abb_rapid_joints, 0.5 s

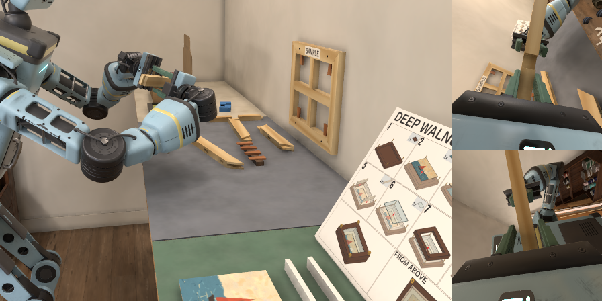R joints 82 27 -48 80 -28 79 35, 488 -47 228, -46 87 16, -36 -2 -93, 46. L joints 68 32 -35 124 -115 48 -71, 502 23 222, 44 -88 -16, -36 -1 -93, 27. Torso joints 419. Base. Camera 383 -1430 459, 20 93 -30, 98 -21 1
T_ROB_R: MoveAbsJ [82.4,27.4,-47.7,79.9,-28.1,79.3,34.9], vmax, fine, tool0;
T_ROB_R: g_MoveTo 45.8;
T_ROB_L: MoveAbsJ [67.8,32.4,-34.8,124.2,-115.0,47.8,-70.8], vmax, fine, tool0;
T_ROB_L: g_MoveTo 27.0;
Set_torso [418.8];
Set_base [0.0,0.0,0.0];

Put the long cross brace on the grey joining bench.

T_ROB_R: MoveAbsJ [82.5,27.4,-47.7,79.7,-28.0,79.4,34.9], vmax, fine, tool0;
T_ROB_R: g_MoveTo 13.8;
T_ROB_L: MoveAbsJ [67.8,32.4,-34.8,124.3,-115.0,47.7,-70.8], vmax, fine, tool0;
T_ROB_L: g_MoveTo 15.3;
Set_base [-0.3,0.1,0.0];
